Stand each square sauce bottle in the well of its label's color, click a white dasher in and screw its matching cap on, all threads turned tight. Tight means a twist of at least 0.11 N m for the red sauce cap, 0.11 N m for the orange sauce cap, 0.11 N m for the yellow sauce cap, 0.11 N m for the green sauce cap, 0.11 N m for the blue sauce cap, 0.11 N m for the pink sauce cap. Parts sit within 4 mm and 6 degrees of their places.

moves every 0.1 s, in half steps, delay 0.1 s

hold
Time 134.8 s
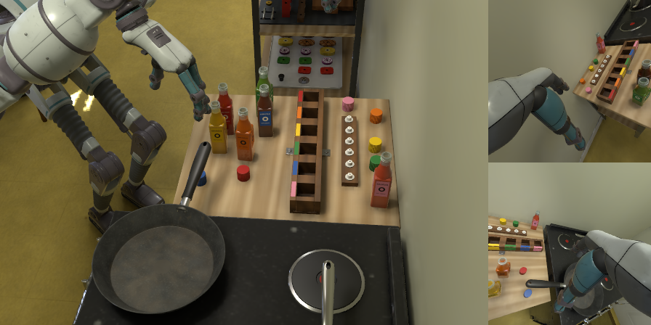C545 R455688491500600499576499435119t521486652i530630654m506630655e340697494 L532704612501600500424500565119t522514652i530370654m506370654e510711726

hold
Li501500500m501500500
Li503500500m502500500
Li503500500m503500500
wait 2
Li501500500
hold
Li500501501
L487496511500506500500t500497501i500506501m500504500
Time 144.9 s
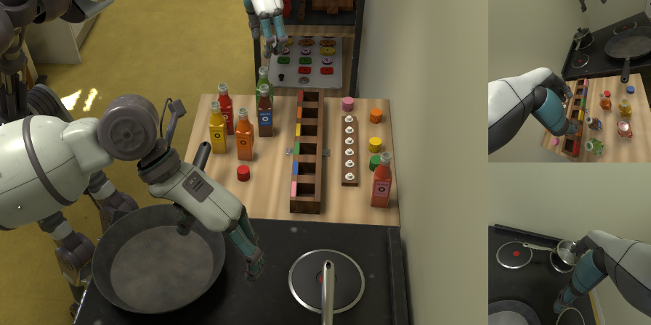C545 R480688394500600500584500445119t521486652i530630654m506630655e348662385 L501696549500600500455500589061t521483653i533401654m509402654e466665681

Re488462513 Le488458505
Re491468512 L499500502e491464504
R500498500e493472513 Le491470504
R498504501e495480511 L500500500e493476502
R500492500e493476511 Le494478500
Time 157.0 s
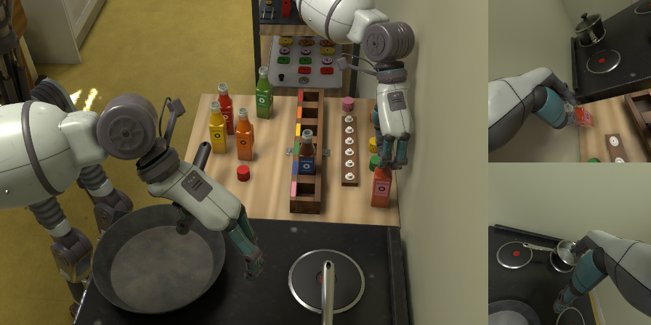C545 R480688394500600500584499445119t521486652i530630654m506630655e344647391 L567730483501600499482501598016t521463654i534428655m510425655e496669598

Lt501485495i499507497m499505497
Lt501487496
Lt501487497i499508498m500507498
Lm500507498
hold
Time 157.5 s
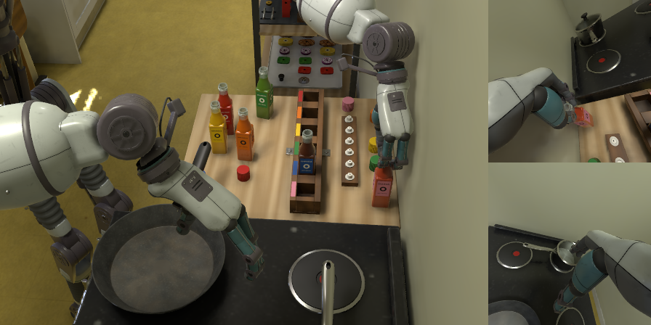C545 R480688394500600500584499445119t521486652i530630654m506630655e344647391 L567730483501600499482501598012t521460653i535430655m509425655e496669598

Lm500507497
hold
L498492499502500501500t501487496i498507497
L498476499t501486496
L488456491504498501500t501485495m499508497
L470438480505498503500t501483495i498508497m499509496
L442436470507496506500t501482494i498509497
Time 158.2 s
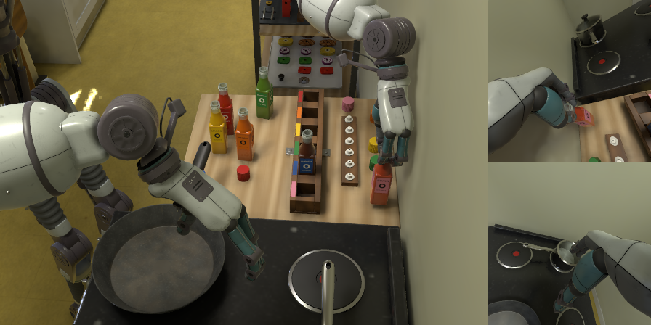C545 R480688394500600500584499445119t521486652i530630654m506630655e344647391 L566726483500600501481499598012t522460653i534430655m509425654e496667598

L416452467508496508500e504466501
L399472475510496511500e503472511
L389486491510496511500t501483495e502480523
L390498508510494511500e501488535
L403498522508496508500e501490542
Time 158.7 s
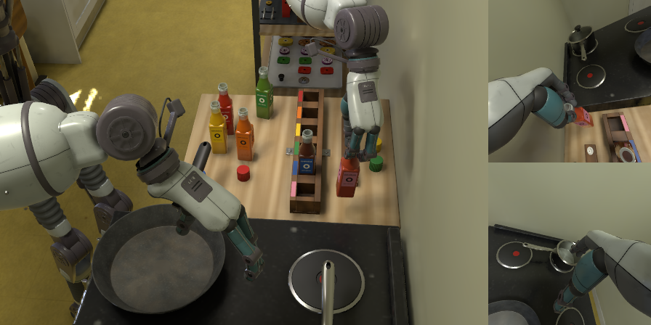C545 R480688394500600500584500445119t521486652i530630654m506630655e344647391 L543716476493599508478490597011t522459653i535430655m508425654e497659600

L425498526506496508500e501494535
L449498522504498507500e500498525
L472496511503500505500e499498512
L491498504e499498504
L498502501
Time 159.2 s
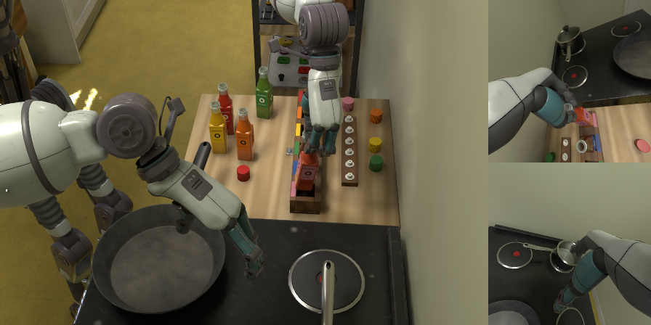C545 R480687394501600500584499445119t521486652i530630654m506630655e344647391 L526715481488598513476485596011t522459653i535430655m508425654e497658608

hold
hold
hold
L500502500499510502500
L502508501498518501500
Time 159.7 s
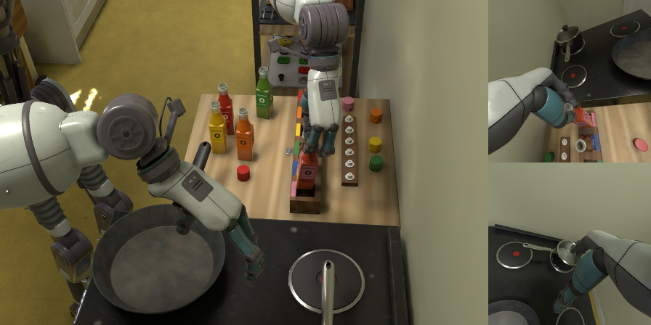C545 R480688394500600500584499445119t521486652i530630654m506630655e344647391 L525716481487598513476484596011t522459653i535430655m508425654e497658608

L504510499498514501500
L502510499
L506504493
L509502488
L510500484
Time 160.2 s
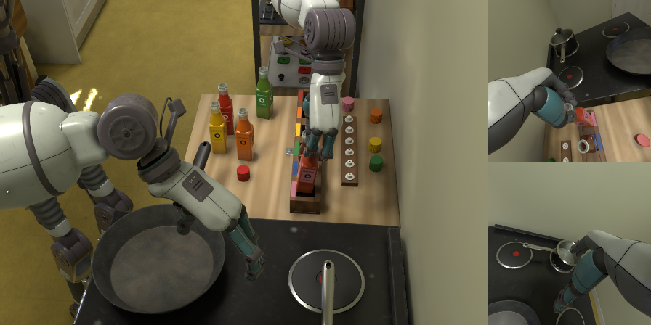C545 R480688394500600500584499445119t521486652i530630654m506630655e344647391 L526718481487598513485485598011t522459653i535430655m508425654e497660607

L510504484
L506506491499500498500
L499508502497500497500
L488514515492500492500
L479524525487500488500
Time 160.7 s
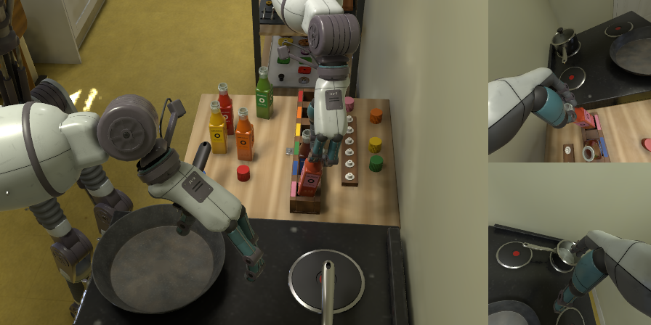C545 R480688394500600500584500445119t521486652i530630654m506630655e344647391 L528720478488599512485486598011t522459653i535430655m508425654e497661604

L474530528485500486500e491512564
L477532525487500488500e491510558
L483524518490500491500t500483495m500510496
L489520511495500495500
L495508503
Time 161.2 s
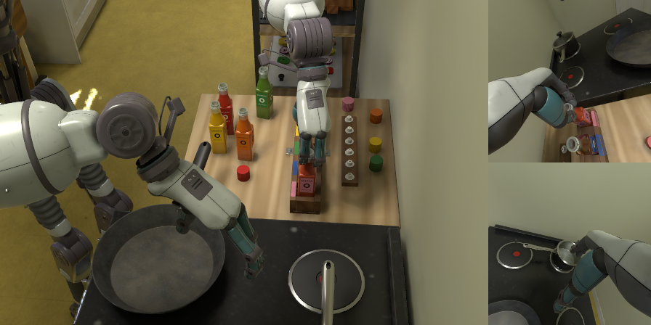C545 R480688394500600500584499445119t521486652i530630654m506630655e344647391 L523727484499600502484498599011t522459653i535430655m508425654e495665619

hold
hold
hold
L500502500t500491497i498505498m500505498
L500504500t500499500i500501500m500501500
L500504500t500501500i500499500m500499500
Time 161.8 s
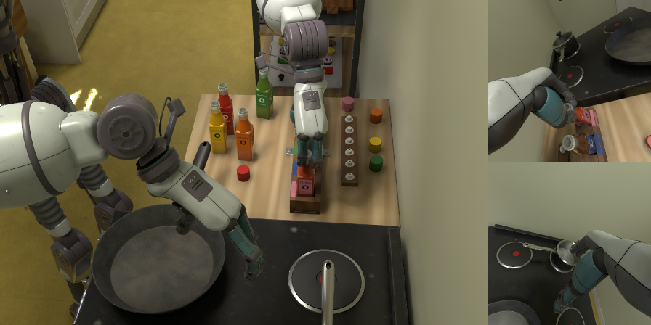C545 R480688394500600500584499445119t521486652i530630654m506630655e344647391 L523729484500600501484499599012t521461653i534430655m509425654e494665620

hold
Lt500500499i500499500m500498500
L500498500i500498500
L499472502500502500500t500504500i500494500m500495500
L494446509498504499500t500508500i499486499m500492500
L470440535498510499500t500511500i499482499m500490500
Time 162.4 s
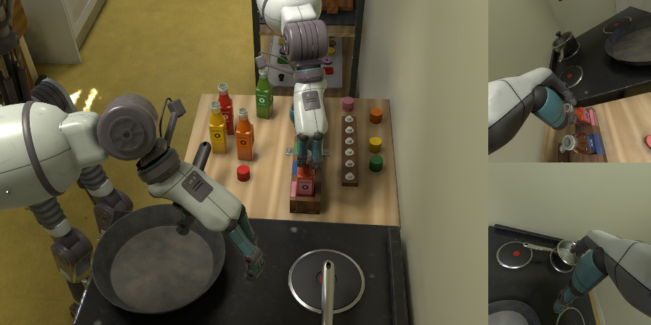C545 R480688394500600500584500445119t521486652i530630654m506630655e344647391 L522727484500600501484499599018t521463653i535427655m509422655e494665620

L445458566500518500500t500511500i499486500m500489500e486480567
L432478583500522500500t500510500i500490500m500489500e480484584
L429492589499522502500t500510501i500492501m500489500e474490588
L424504592501522502500t500508500i500493500e470496589
L424504590501522502500t500504500e466496588
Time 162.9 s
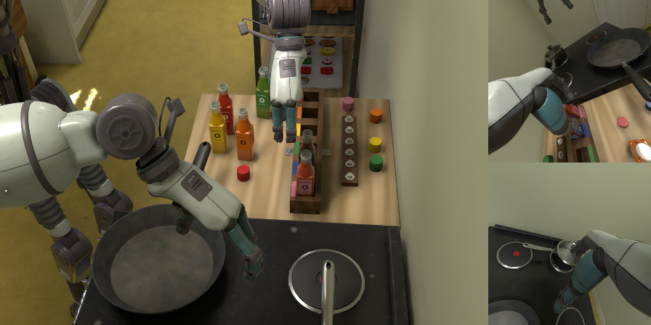C545 R480688394501600500584499445119t521486652i530630654m506630655e344647391 L509718500501600500499500600052t521478653i534406654m509405655e490660637

L425502588499522502500i500498500e463494585
L427504586501522502500e461494578
L439510573501518502500e467496564
L457510553501514502500
L476514529
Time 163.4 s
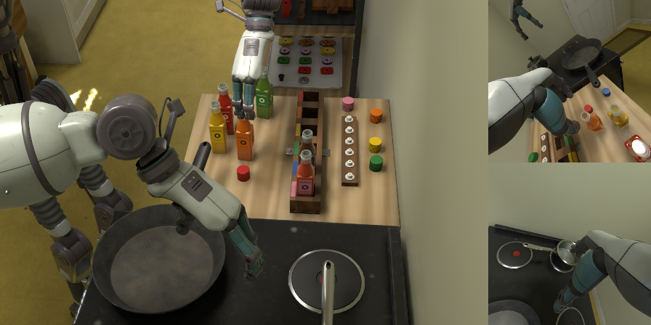C545 R480687394501600500584499445119t521486652i530630654m506630655e344646391 L490719522502600499518500598061t521483653i534402655m509402655e480659659

hold
hold
L501502498500500500500
L500500500
hold
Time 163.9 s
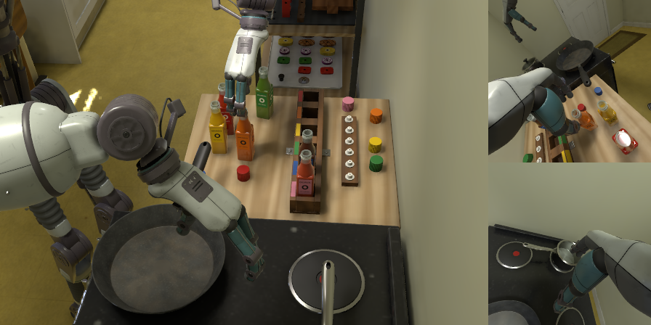C545 R480688394500600500584500445119t521486652i530630654m506630655e344647391 L487721526501600500521500598061t521483653i534402655m509402655e479659662

hold
hold
L500520500t500496500i500504500m500504500
L500540500t500494500i500505500m500505500
L499564502i500505500m500505500
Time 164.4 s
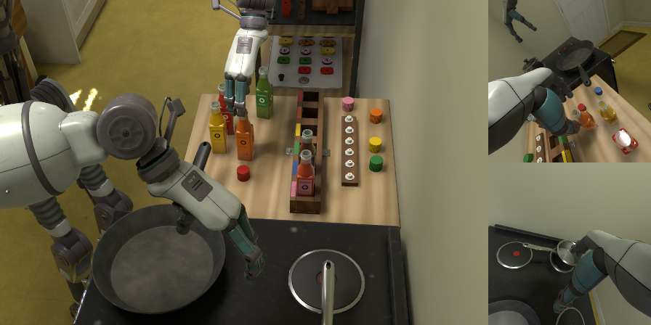C545 R480688394500600500584499445119t521486652i530630654m506630655e344647391 L487722526501600500521500598059t521482653i534402655m509402655e478659662

L501574502t500496500i500505500m500505500
L499580502t500496500i500505500m500505500
L500574500i500505500m500505500e502518492
L500556500t500496500i500505500m500505500
L500534500t500496500i500505500m500505500
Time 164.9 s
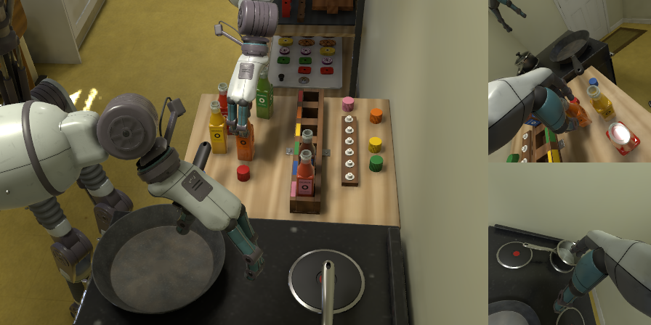C545 R480688394500600500584499445119t521486652i530630654m506630655e344647391 L487740526500600500521500598044t521475653i534411655m509411655e479665660

L500516500t500496500i500505500m501500500
Lt500499500i500501500
L499502502t500493499i499503499m500504499
Lt501485497i499507498m499509498
Lt502479494i499511497m499511496
